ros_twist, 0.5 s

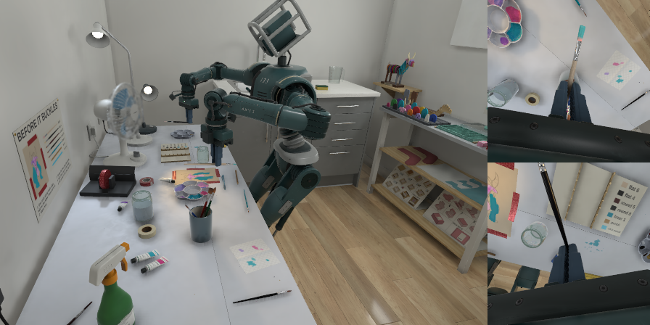R 419 -246 196, -1 0 -100, 51 -86 -1, 3. L 378 399 251, -1 -1 -100, -50 87 0, 7. Base. Camera 524 1340 685, -22 -88 -42, -97 23 3

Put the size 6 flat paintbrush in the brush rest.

right_twist: {linear: {x: 0.000, y: 0.000, z: 0.000}, angular: {x: 0.00, y: 0.00, z: 0.00}}
right_gripper: {position: 0.000}
left_twist: {linear: {x: 0.000, y: 0.000, z: 0.000}, angular: {x: 0.00, y: 0.00, z: 0.00}}
left_gripper: {position: 0.000}
cmd_vel: {linear: {x: 0.017, y: -0.163}, angular: {z: -0.002}}
